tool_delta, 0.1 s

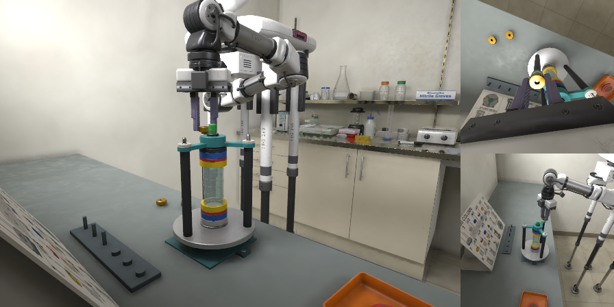R -57 61 599, 0 100 0, 99 0 -17, 28. Base. Camera 302, 0 20 98, 100 0 0

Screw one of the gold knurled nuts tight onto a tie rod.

R501500500500500526491 B500500500
